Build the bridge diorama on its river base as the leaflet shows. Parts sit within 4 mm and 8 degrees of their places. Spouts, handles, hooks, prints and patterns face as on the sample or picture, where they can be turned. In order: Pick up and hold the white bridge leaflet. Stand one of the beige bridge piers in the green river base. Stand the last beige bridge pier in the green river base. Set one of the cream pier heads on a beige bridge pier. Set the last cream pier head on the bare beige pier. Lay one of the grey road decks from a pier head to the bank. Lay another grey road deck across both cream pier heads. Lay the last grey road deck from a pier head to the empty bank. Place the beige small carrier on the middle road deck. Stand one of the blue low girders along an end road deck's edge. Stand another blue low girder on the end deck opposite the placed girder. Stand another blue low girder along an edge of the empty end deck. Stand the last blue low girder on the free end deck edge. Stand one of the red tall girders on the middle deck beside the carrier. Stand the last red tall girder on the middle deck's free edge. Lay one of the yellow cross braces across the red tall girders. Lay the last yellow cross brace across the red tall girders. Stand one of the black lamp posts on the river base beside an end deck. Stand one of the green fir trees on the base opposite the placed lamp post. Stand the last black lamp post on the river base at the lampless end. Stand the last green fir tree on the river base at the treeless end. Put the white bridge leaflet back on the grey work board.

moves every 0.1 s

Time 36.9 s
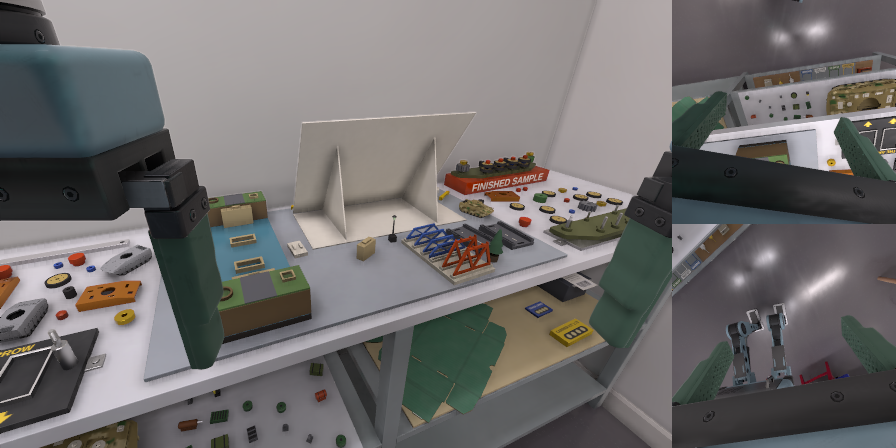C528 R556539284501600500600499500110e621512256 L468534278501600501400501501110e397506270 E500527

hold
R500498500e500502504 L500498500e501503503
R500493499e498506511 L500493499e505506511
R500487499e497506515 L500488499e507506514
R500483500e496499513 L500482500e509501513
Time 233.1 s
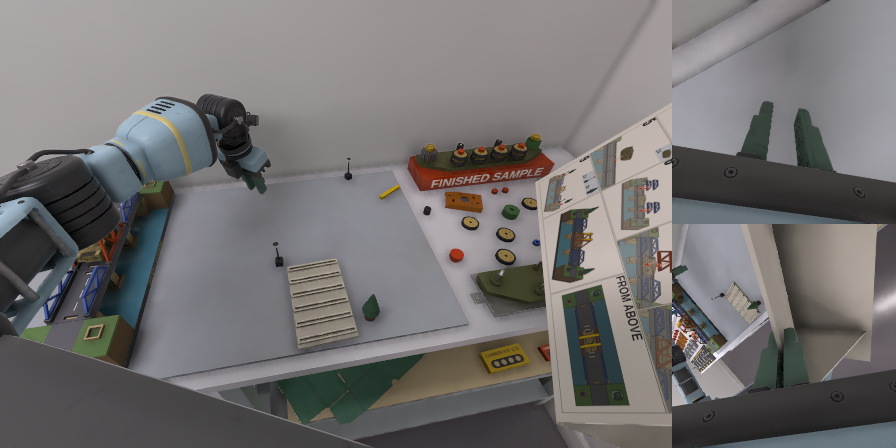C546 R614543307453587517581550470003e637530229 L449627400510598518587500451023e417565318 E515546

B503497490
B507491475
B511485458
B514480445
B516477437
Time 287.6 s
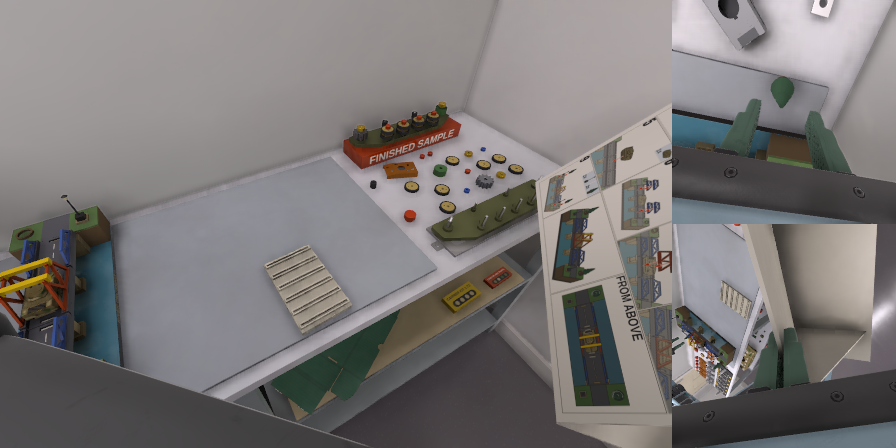C546 R614543307453587517581550470003e637530229 L318614334501600500451500587046e359551270 E515546

L501506499
L501514498500500501500
L500524498
L500532499
L501533500
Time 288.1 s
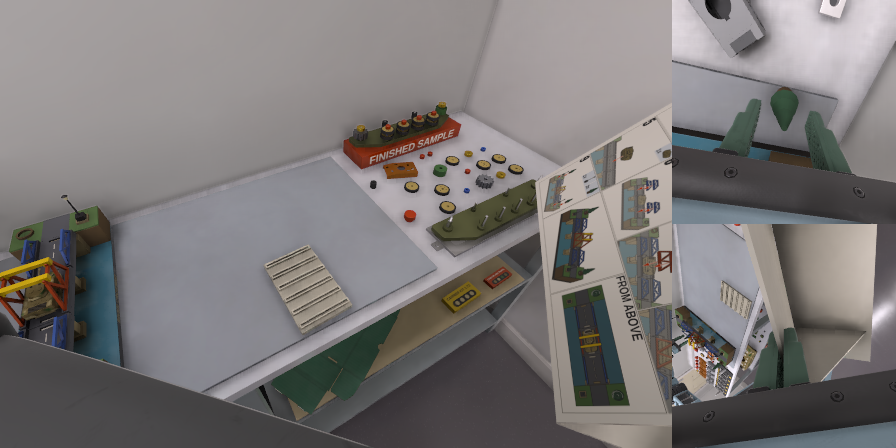C546 R614543307453587517581550470003e637530229 L318626334500600500451500587046e360553271 E515546

L500528500
L500520499
L500512499
L500505500
hold
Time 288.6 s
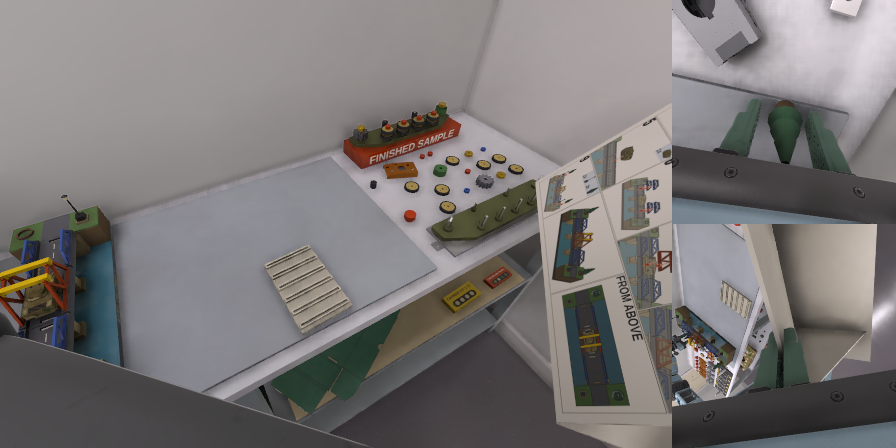C546 R614543307453587517581550470003e637530229 L318633334500600500451500587046e361557273 E515546

hold
L500500500500500500494
hold
L500500500500500500494
hold
L500500500500500500494
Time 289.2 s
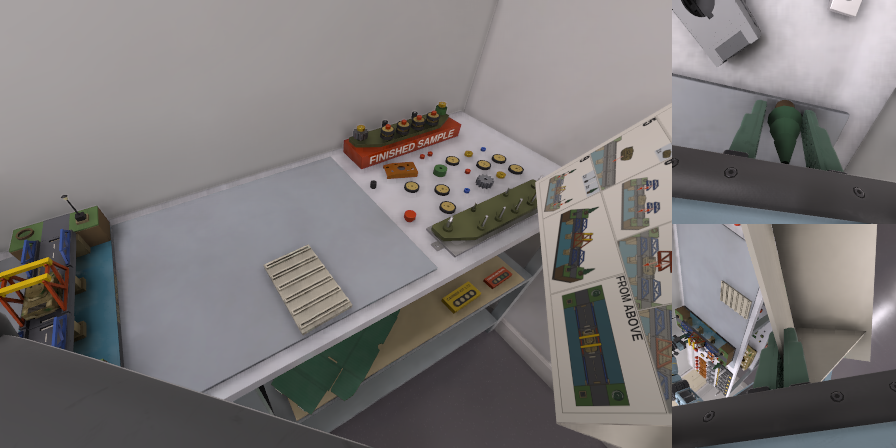C546 R614543307453587517581550470003e637530229 L318633334500600500451500587036e361557273 E515546

hold
L500500500500500500494
hold
L500500500500500500494
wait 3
L500494500
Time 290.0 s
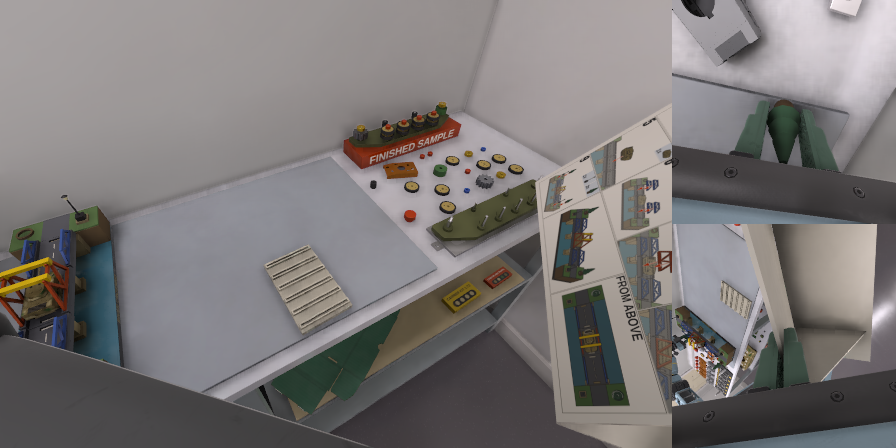C546 R614543307453587517581550470003e637530229 L318633334500600500451500587030e361557273 E515546

L500486500
L500474501
L503465504
L511464512
L519469520
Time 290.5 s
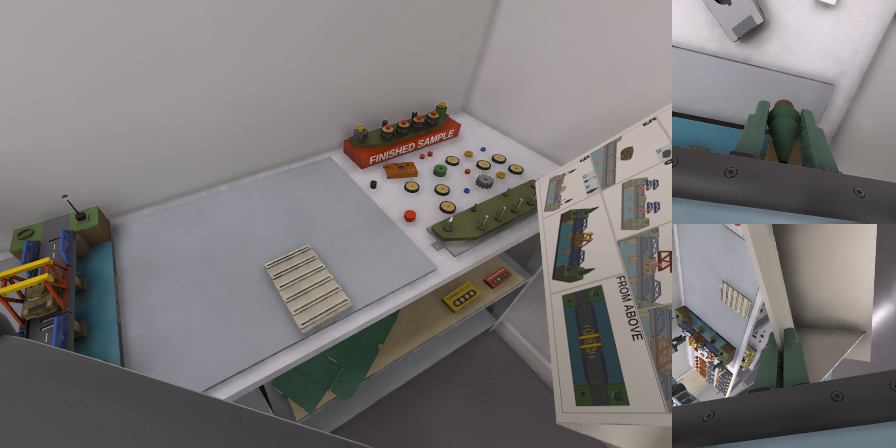C546 R614543307453587517581550470003e637530229 L322617337500600500451500587030e360552271 E515546

L526477529
L530484533
L530491533
L527496529500501500500e513505524
L518502520
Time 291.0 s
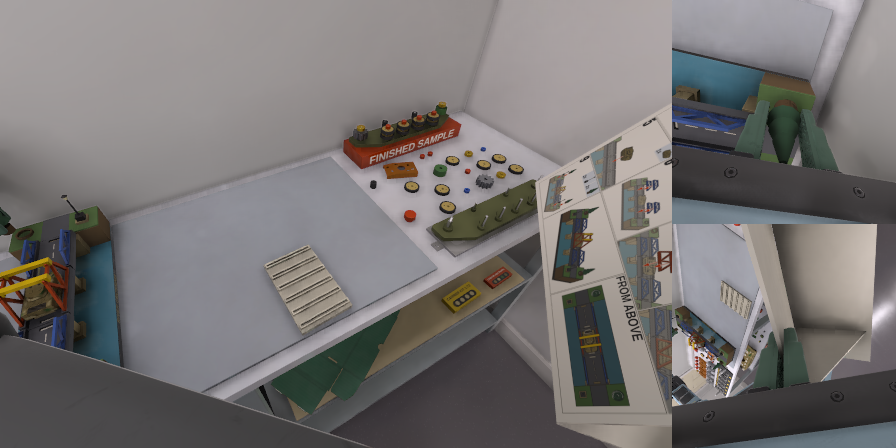C546 R614543307453587517581550470003e637530228 L336611354500600500451500587030e365555282 E515546

L509506510
L504506504
L501502501
hold
hold
L499504500505500503500
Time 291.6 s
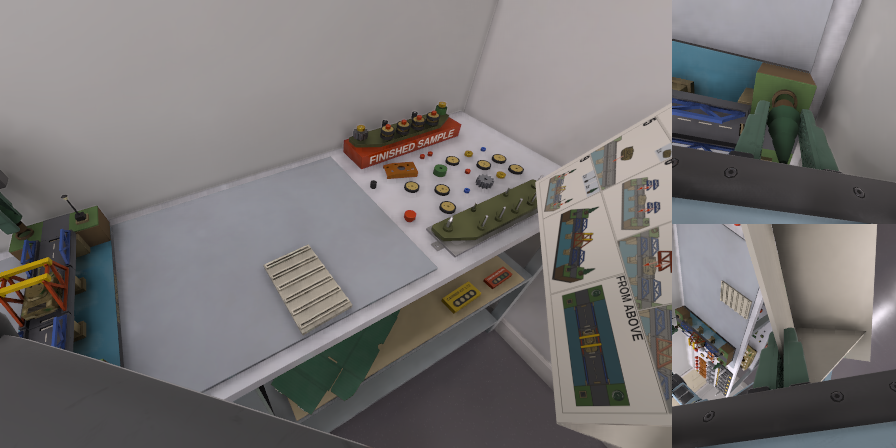C546 R614543307453587517581550470003e637530229 L338613355500600500451500587030e367556284 E515546

L498507499509500505500
L499507498
L500505499502500500500
L501503500500500499500
L501501499498500499500
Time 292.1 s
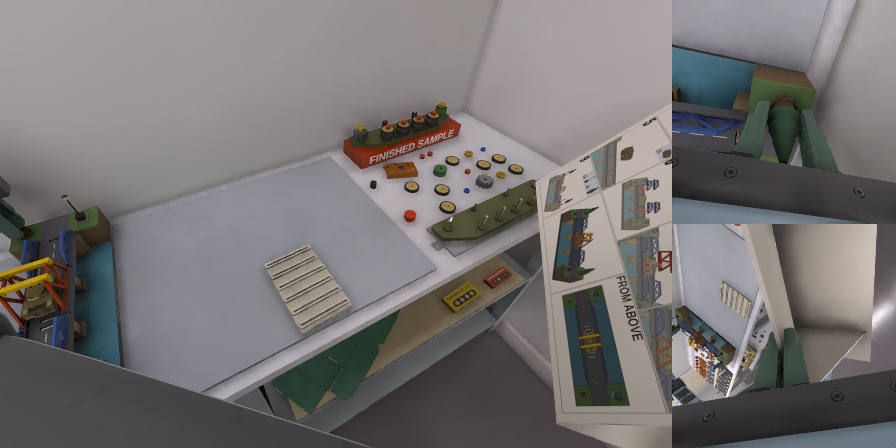C546 R614543307453587517581550470003e637530229 L338616355496600508451491587030e363555278 E515546

L500501500494500497500
L499501501492500496500
L499504501495500498500
L499506500
L499505500500500500500
